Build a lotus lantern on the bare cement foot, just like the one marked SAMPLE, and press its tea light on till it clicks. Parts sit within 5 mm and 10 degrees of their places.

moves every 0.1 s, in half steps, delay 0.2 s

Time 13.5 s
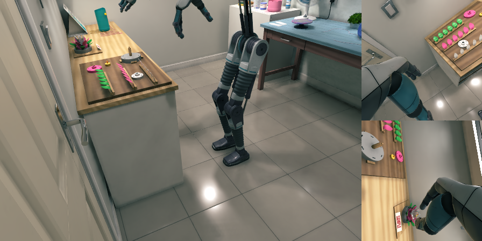C534 R390579740446579530440489421013t521535653i523582655m509555593e527508803 L510564520528596510590471533119t522514652i530370654m506370654e622509471

R519514494466536465500e488510497
R520510490470532470500e488508497
R520508487474530472500
R517500488477526475500
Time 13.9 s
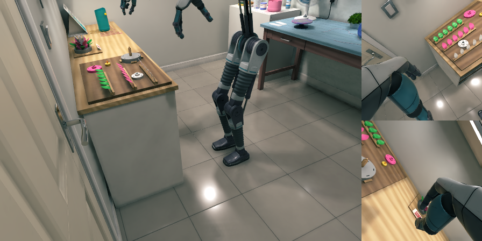C534 R396584738474595518419489443013t521535653i523582655m509555593e525509803 L510564520528596510590470533119t522514652i530370654m506370654e622509471

R519508489480522477500
R514502489483520480500
R512500490486516484500 L500498500
R510500494490512488500
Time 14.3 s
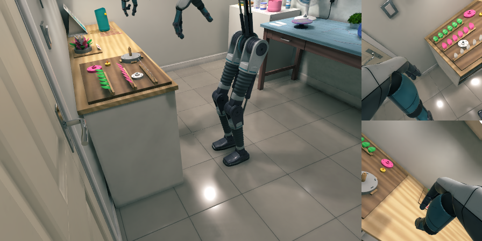C534 R400584735492600506409495459013t521535653i523582655m509555593e523509802 L510564520528596510590471533119t522514652i530370654m506370654e622509471

R507500495494508490500
R504498495496506494500
hold
hold
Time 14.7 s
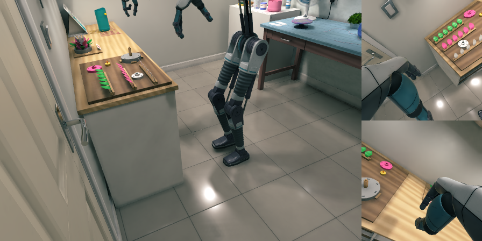C534 R402584733500600500406500466013t521535653i523582655m509555593e522509802 L510564520528596510590471533119t522514652i530370654m506370654e622509471

hold
B501502500
B504506501
B508512503
B512517504
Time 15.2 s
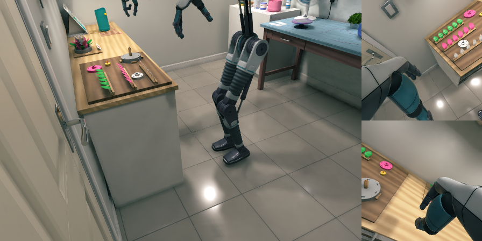C534 R402584733500600500406500466013t521535653i523582655m509555593e522509801 L510563520528596510590471533119t522514652i530370654m506370654e622509470

B516523505
B519528506
B521531507
B522534508
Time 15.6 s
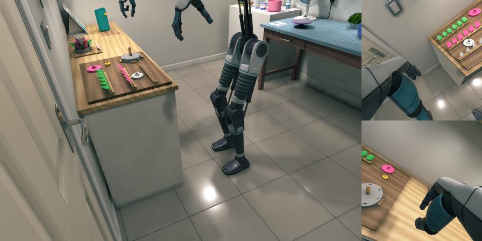C534 R398584719500600500406500465013t521535653i523582655m509555593e517509790 L509564508527596510589471534119t522514652i530370654m506370654e621509460

B524536508
B525538508
B526538508
B525537508
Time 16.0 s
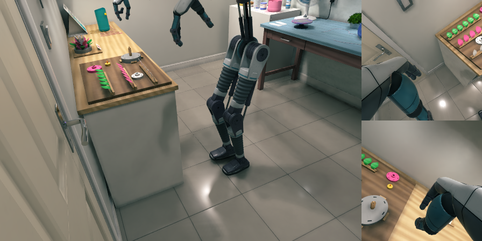C534 R392584698500600500407500463013t521535653i523582655m509555593e509509771 L508564489527596511589471536119t522514652i530370654m506370654e621509444

B524536508
B522534508
B520531507
B518526506
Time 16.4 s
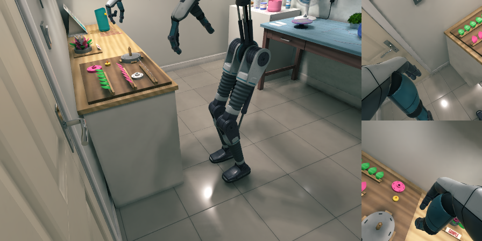C534 R386584675500600501408500461013t521535653i523582655m509555593e502509752 L507564469527596512588471538119t522514652i530370654m506370654e621509428

B515522505
B512517504
B508511502
B504505501
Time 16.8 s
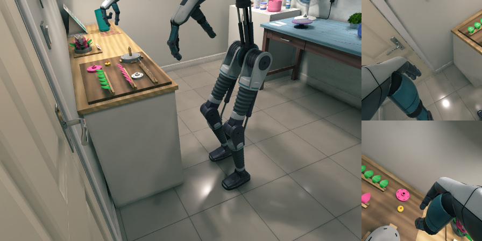C534 R383584661500600501409500459013t521535653i523582655m509555593e497509739 L507564457527596512587470539119t522514652i530370654m506370654e622509417

hold
hold
hold
hold
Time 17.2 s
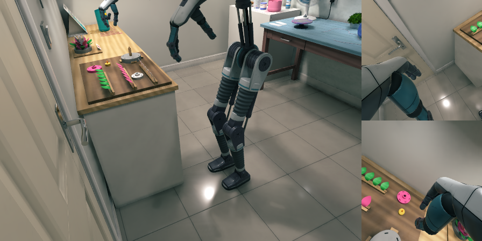C534 R382584660500600500409500459013t521535653i523582655m509555593e497509738 L507564456527596512587471540119t522514652i530370654m506370654e622509416

hold
hold
hold
hold
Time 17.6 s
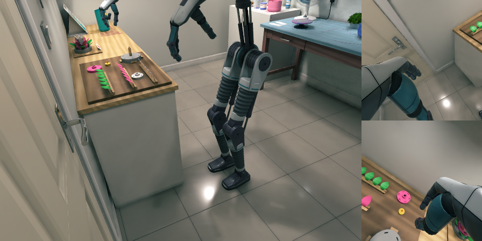C534 R382584659500600500409500459013t521535653i523582655m509555593e497509738 L507564455527596512587471540119t522514652i530370654m506370654e622509416

R493518496
R486540488
R471570477500502500500
R459592471
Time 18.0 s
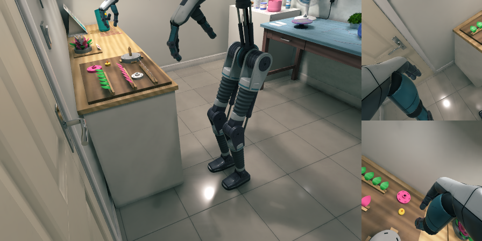C534 R381588658500600500409500459013t521535653i523582655m509555593e494510737 L507564456527596512587471540119t522514652i530370654m506370654e622509416

R451610463500502500500
R446614460
R449610459499502502500
R453600464499502502500
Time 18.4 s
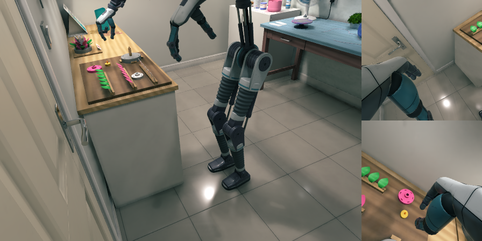C534 R372609651501600500408501460013t521535653i523582655m509555593e479513729 L507564455527596512587471540119t522514652i530370654m506370654e622509415

R466578474
R478554485501502503500e466512474
R492526494
hold
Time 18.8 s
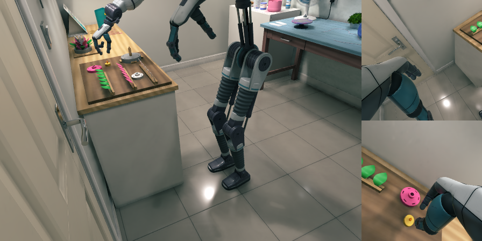C534 R364626646501600500408501461013t521535653i523582655m509555593e467519721 L506564455527596512587471540119t522514652i530370654m506370654e622509415

hold
hold
R500512500
R500522500
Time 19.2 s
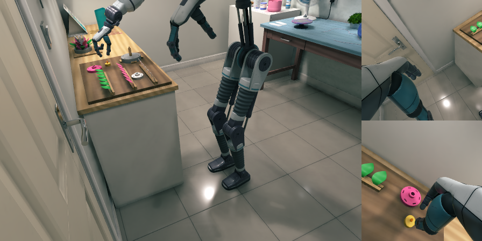C534 R364626645500600500408500462013t521535653i523582655m509555593e467519720 L507564456527596512587471540119t522514652i530370654m506370654e622509415

R503536499
R503542499
R504544500498500499500
R503536499
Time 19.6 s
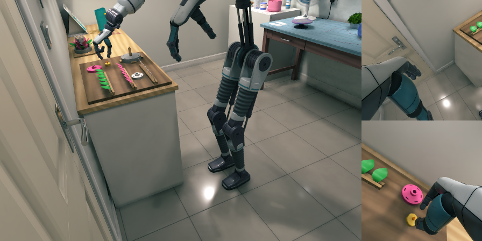C534 R364633645500600500408500462013t521535653i523582655m509555593e465521719 L507564455527596512587471540119t522514652i530370654m506370654e622509415

R502526501
R500514500
R500506500
hold
